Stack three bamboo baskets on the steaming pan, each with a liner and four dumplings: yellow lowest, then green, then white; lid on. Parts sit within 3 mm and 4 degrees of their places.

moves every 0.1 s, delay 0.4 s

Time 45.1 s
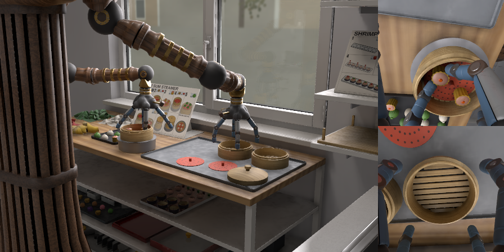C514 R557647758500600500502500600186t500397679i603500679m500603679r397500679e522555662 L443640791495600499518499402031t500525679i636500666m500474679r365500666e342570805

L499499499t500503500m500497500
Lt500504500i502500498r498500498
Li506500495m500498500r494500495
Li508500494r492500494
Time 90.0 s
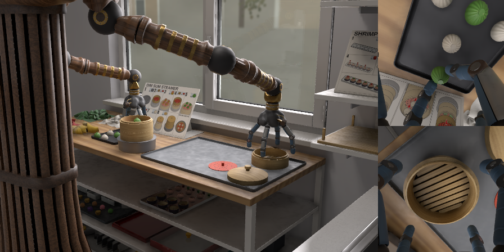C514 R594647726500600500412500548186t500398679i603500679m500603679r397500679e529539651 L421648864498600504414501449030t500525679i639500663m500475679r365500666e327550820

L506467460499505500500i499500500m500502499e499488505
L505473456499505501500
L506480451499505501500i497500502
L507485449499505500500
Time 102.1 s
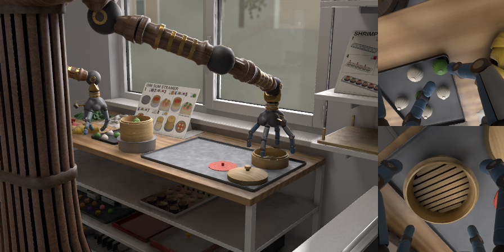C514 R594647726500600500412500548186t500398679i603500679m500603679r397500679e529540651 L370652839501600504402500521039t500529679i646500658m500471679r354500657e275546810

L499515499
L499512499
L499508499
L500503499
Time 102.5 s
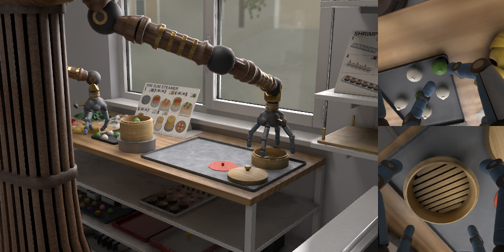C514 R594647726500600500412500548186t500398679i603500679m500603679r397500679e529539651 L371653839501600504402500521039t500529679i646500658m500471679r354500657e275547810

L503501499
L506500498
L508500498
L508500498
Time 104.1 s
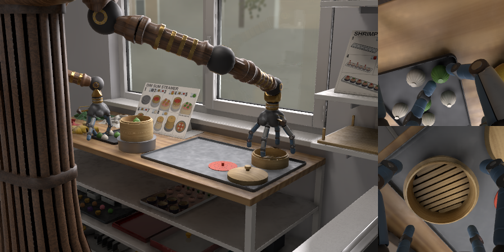C514 R594647726500600500412500548186t500398679i603500679m500603679r397500679e529539651 L375660838501600504402500521033t500526679i646500658m500473679r354500657e280552810

L500492499t500496499i493500506m500505498r507500506e502493505
L501484498500502500500i494500505r505500504e501490506
L506477493500507500500i496500503r505500504e503487508
L512473485500512500500
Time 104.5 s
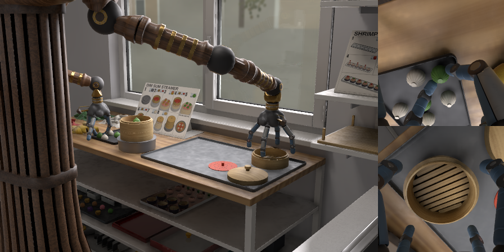C514 R594647726500600500412500548186t500398679i603500679m500603679r397500679e529540651 L375660838501600504402500521030t500525679i644500660m500475679r357500660e280552810

L518470480500516500500i498500502
L521469478500518500500
L522469477500518500500
L523470476500518500500i502500498r501500501
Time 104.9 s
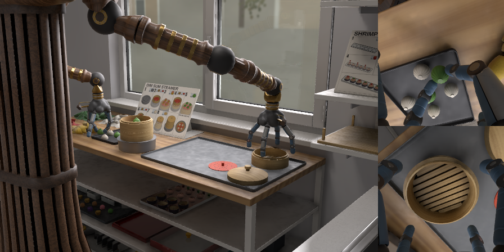C514 R594647726500600500412500548186t500398679i603500679m500603679r397500679e529539651 L378651835501600504405500531029t500524679i637500665m500476679r363500665e280546813

L522471475499518500500
L523472474499518500500e524483514
L524473475500518500500e526482514
L524475474500518500500e528486512
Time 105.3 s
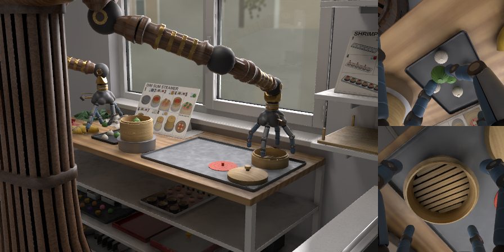C514 R594647726500600500412500548186t500398679i603500679m500603679r397500679e529539651 L386639826502600505415500552029t500524679i637500666m500476679r364500665e283540817

L525477473499518500500e529488511
L526479472499519500500e532489510
L527481471500519500500e535490509
L528485470500518500500e537494507
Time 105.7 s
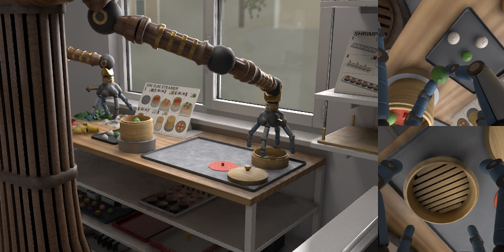C514 R594647726500600500412500548186t500398679i603500679m500603679r397500679e529539651 L397627815503600504432499574028t500524679i635500667m500476679r364500666e293533823

L529491469499518500500e539497505
L528496470499517500500e540499503
L523503475500515499500e534501501
L517508481500512499500e526505499
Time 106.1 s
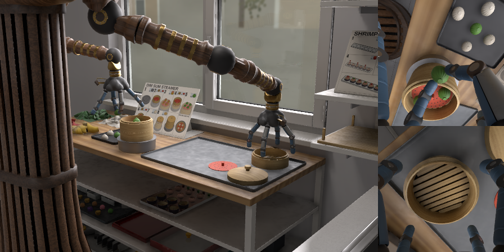C514 R594647726500600500412500548186t500398679i603500679m500603679r397500679e529539651 L411618801503600503459499591028t500524679i635500667m500476679r364500666e310527828

L508506489
hold
L498499500
hold
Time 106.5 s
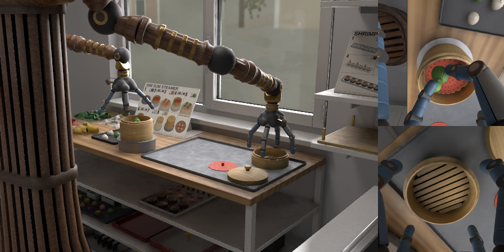C514 R594647726500600500412500548186t500398679i603500679m500603679r397500679e529540651 L421618791504600502479499598028t500524679i635500667m500476679r364500666e322526829

L499500500
L499505500500501500500
L499511500
L498516500
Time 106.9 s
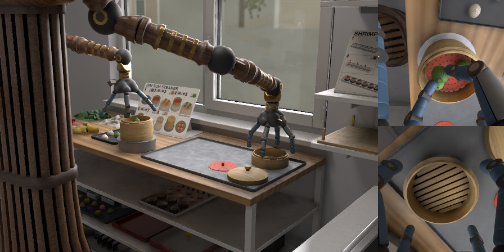C514 R594647726500600500412500548186t500398679i603500679m500603679r397500679e529539651 L422620789504600501482499598028t500524679i635500667m500476679r364500666e325527828

L498518500
L498516499
L499512499
L499507500
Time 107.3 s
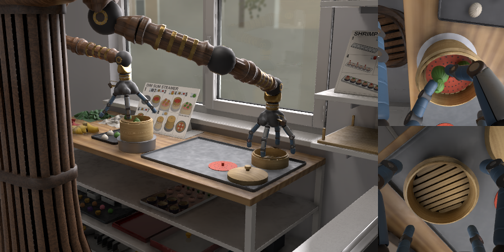C514 R594647726500600500412500548186t500398679i603500679m500603679r397500679e529540651 L423623789504600501483499599028t500524679i635500667m500476679r364500666e326529828

L499503500i504500497m500502499
Lt500499500i502500499m500501500
L498500499t500501500i501500500m500499500
Lt500502500i499500501m500499500
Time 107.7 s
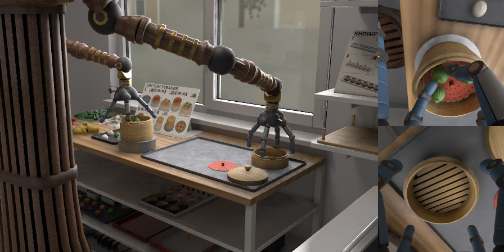C514 R594647726500600500412500548186t500398679i603500679m500603679r397500679e529539651 L422630789504600501483500598028t500524679i635500667m500476679r364500666e326533827

Lt500502500m500498500
Lt500503500m500497500
Lt500504500m500496500
Li504500497r497500497
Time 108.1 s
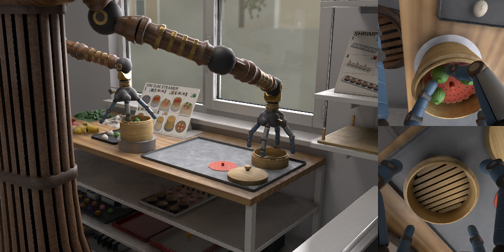C514 R594647726500600500412500548186t500398679i603500679m500603679r397500679e529540651 L422630789504600501483499598031t500525679i636500666m500475679r364500666e326534827

Li507500494r493500495
Li508500493r492500493
L499497500r493500494
L499488500i508500493r496500496
L498477500t500502500i507500494m500498500
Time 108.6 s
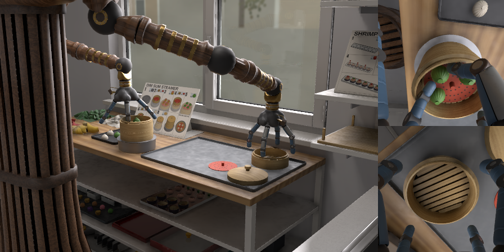C514 R594647726500600500412500548186t500398679i603500679m500603679r397500679e529540651 L422630789504600501483499598038t500529679i636500666m500471679r364500665e326534827

L497464503r498500499e499480505
L495458507499500501500i505500496m500498500e498474506
L491467515e492477505
L488483523499500501500i502500498
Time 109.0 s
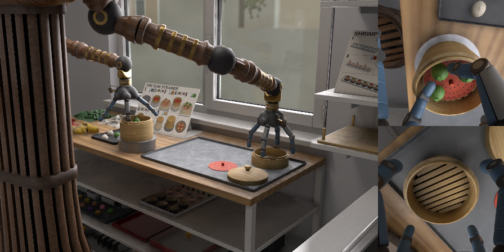C514 R594647726500600500412500548186t500398679i603500679m500603679r397500679e529540651 L422627789504600501483499598039t500529679i640500662m500471679r356500659e326533827

L484502532500500501500
L480517538500500502500
L479527540
L480531539500500502500
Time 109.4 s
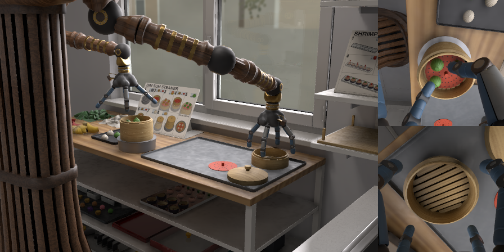C514 R594647726500600500412500548186t500398679i603500679m500603679r397500679e529539651 L420612794503600501483500598043t500531679i646500658m500469679r354500657e323523829

L481534537e490512496
L482536534500500501500e493513496
L482537534500499501500e495514496
L482537534501499501500e498515496
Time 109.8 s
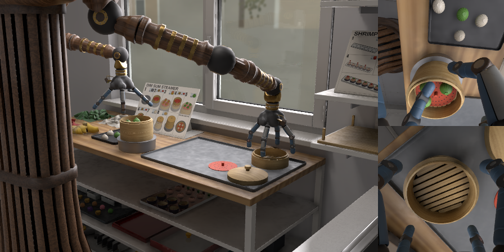C514 R594647726500600500412500548186t500398679i603500679m500603679r397500679e529539651 L412620811501600500483500599043t500531679i646500658m500469679r354500658e313523829

L482537534501500501500e501516496
L483535532500500501500
L486528526500500501500
L490519519501500501500
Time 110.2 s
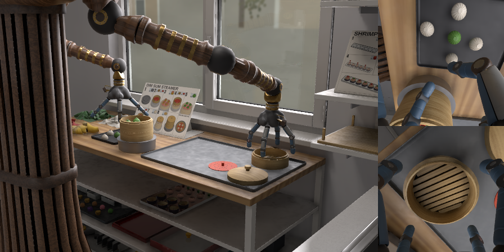C514 R594647726500600500412500548186t500398679i603500679m500603679r397500679e529540651 L405637826498600499482500598043t500531679i646500658m500469679r354500658e308529827

L494509510
hold
hold
hold
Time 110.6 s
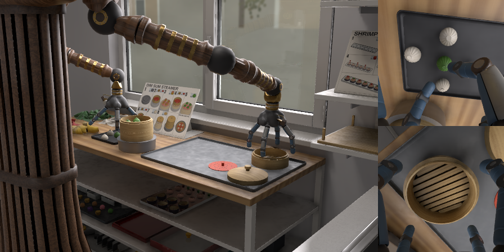C514 R594647726500600500412500548186t500398679i603500679m500603679r397500679e529540651 L399651839496600498483501598043t500531679i646500658m500469679r354500658e308535825

L499506499
L499512499
L499515499
L499514500
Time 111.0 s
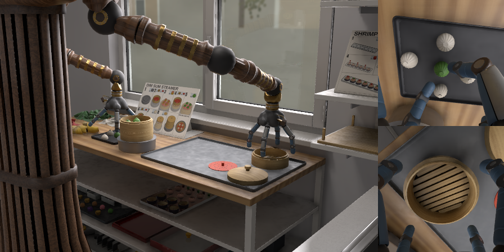C514 R594647726500600500412500548186t500398679i603500679m500603679r397500679e529540651 L398652841496600499483500598043t500531679i646500658m500469679r354500658e308536825

L499511499
L499506499
hold
hold
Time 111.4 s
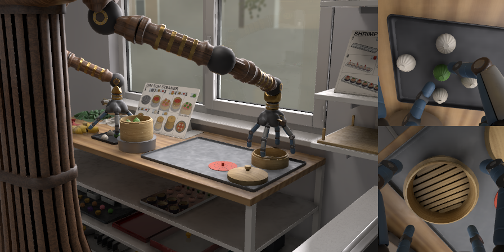C514 R594647726500600500412500548186t500398679i603500679m500603679r397500679e529540651 L398657841495600499483500598043t500531679i646500658m500469679r354500658e309539824

Lt500496500m500504500
Lt500494500m500506500
Lt500494500
Lt500494499m500506499
Lt500494499m500506499
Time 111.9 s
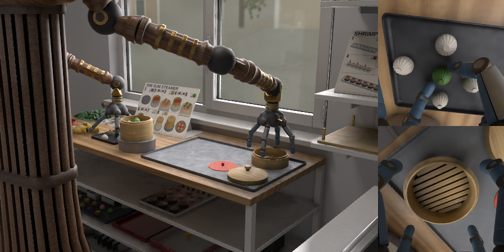C514 R594647726500600500412500548186t500398679i603500679m500603679r397500679e529540651 L398660841496600499483500598043t500531679i646500658m500469679r354500658e310541823

Lt500497499i499500501m500504498
L499498499i495500504m500505498r503500502
L499490499t500498498i494500505r504500503e503492503
L500478499i494500505m500504498r504500504
L504465494500502500500i495500504r506500505
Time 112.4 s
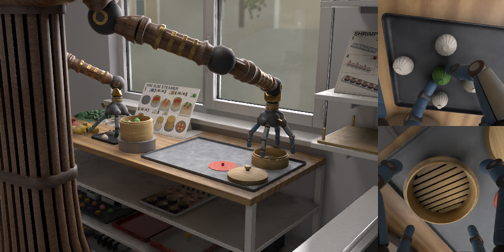C514 R594647726500600500412500548186t500398679i603500679m500603679r397500679e529540651 L398660841496600499483500598031t500524679i646500658m500474680r354500658e310541824

L509457488500503500500
L514455482500503500500i497500502
L519458478499503500500e512480507
L523462473499504500500i498500501r502500501e519481507
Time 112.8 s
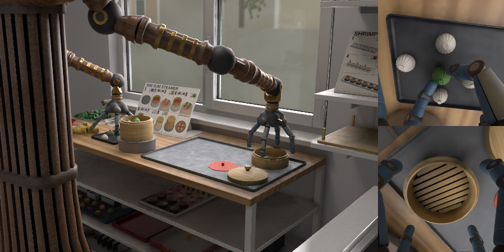C514 R594647726500600500412500548186t500398679i603500679m500603679r397500679e529539651 L399655841496600500483500598030t500524679i641500662m500475679r358500661e309538825

L525465471500504500500e524484506
L526469469500503501500e527489504
L528472467499503500500e530491503
L530475466499504500500e533492502
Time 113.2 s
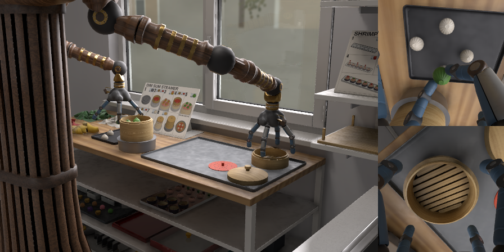C514 R594647726500600500412500548186t500398679i603500679m500603679r397500679e529539651 L405637833496600500487499599029t500524679i637500665m500475679r363500665e310528828

L530479465499504500500e536496500
L532484463499504500500e539499498
L533489462500503500500e541502496
L533497462500503500500e542504494
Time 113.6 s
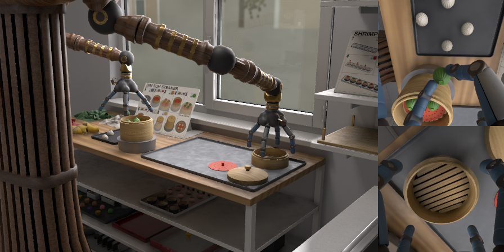C514 R594647726500600500412500548186t500398679i603500679m500603679r397500679e529540651 L418622818496600501493499600029t500524679i635500666m500475679r364500666e323521830

L530504464500503499500e540507492
L523508471500503499500
L515509480
L507506491
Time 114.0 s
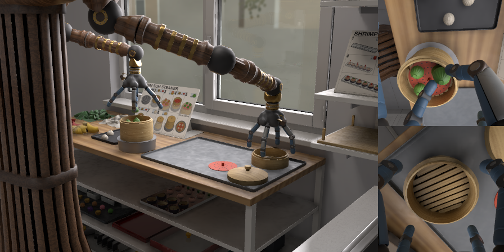C514 R594647726500600500412500548186t500398679i603500679m500603679r397500679e529539651 L431616804495600500498499600029t500524679i635500666m500475679r364500666e336520829

hold
L498499500
hold
hold
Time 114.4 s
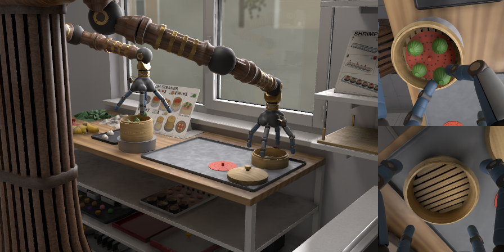C514 R594647726500600500412500548186t500398679i603500679m500603679r397500679e529539651 L442619791495600501502499600029t500524679i635500666m500476679r364500666e350523826

hold
R498505500 L499505500
R498513499 L498511500499499500500
R498518499 L498517500
